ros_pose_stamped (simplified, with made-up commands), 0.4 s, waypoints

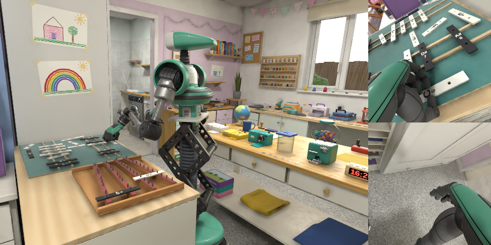R 316 -242 64, -24 -14 -96, 97 1 -24, 96, tips 15 -12 123, 21 106 124, 4 106 125, -13 107 122, -28 104 102. L 449 159 6, 18 -11 -98, -52 -85 0, 7, tips 18 -30 106, 19 -62 108, 6 -43 70, -10 -40 62, -21 -40 56. Base. Camera -434 1376 442, 30 -93 -20, -95 -31 3
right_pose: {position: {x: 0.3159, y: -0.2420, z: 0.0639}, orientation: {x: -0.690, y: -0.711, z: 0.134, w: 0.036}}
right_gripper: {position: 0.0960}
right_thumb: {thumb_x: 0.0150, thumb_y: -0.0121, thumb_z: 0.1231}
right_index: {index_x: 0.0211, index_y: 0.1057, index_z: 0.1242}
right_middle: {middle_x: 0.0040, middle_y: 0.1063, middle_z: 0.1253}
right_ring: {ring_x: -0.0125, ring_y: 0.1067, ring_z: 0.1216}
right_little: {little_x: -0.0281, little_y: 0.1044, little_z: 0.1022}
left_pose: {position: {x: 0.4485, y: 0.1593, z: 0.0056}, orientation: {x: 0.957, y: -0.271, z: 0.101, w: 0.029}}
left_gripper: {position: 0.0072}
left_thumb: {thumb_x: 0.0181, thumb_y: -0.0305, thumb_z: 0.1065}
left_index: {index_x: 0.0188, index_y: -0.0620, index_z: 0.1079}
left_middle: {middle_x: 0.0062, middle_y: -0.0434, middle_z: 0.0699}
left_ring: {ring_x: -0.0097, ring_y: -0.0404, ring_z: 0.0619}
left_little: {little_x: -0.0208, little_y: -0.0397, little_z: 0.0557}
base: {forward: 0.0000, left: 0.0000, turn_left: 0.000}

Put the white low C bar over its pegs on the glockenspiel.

right_pose: {position: {x: 0.3159, y: -0.2419, z: 0.0640}, orientation: {x: -0.690, y: -0.711, z: 0.134, w: 0.036}}
right_thumb: {thumb_x: 0.0149, thumb_y: -0.0120, thumb_z: 0.1231}
left_pose: {position: {x: 0.4489, y: 0.1592, z: 0.0068}, orientation: {x: 0.957, y: -0.271, z: 0.101, w: 0.029}}
left_gripper: {position: 0.0000}
left_thumb: {thumb_x: 0.0184, thumb_y: -0.0377, thumb_z: 0.1026}
left_index: {index_x: 0.0200, index_y: -0.0536, index_z: 0.1034}
left_middle: {middle_x: 0.0062, middle_y: -0.0434, middle_z: 0.0654}
left_ring: {ring_x: -0.0097, ring_y: -0.0408, ring_z: 0.0576}
left_little: {little_x: -0.0208, little_y: -0.0399, little_z: 0.0533}
base: {forward: 0.0001, left: 0.0000, turn_left: 0.000}
